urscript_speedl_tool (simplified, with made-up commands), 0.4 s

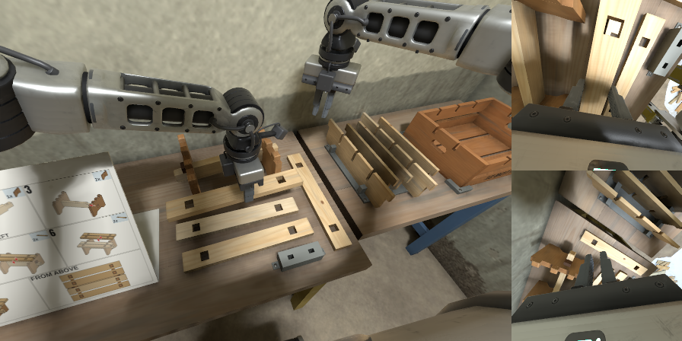R 165 331 476, 0 100 0, 88 0 -47, 14. L -25 418 297, 0 100 0, 32 0 -95, 43. Base. Head -12 50. Camera 534, 0 77 64, 100 0 0

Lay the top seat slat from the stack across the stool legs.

right: speedl(in_tool([0.016, 0.042, -0.035, 0.01, 0.01, -0.10]), a=5)
right: rq_move(223)
left: speedl(in_tool([0.034, -0.142, -0.093, 0.01, 0.00, -0.11]), a=5)
left: rq_move(178)
set_base([0.000, 0.000, 0.000])
set_head([0.00, 0.00])
